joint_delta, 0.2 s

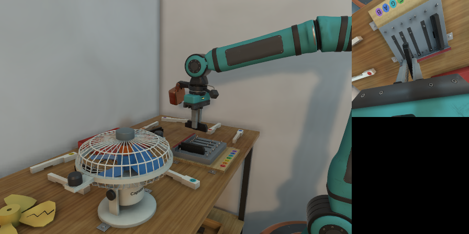R joints 7 -9 115 -1 74 14, 548 -62 101, 0 -1 -100, 35 93 -1, 11. Camera 344 803 373, 30 -91 -27, -95 -32 2

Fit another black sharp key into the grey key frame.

R434485524505490479489
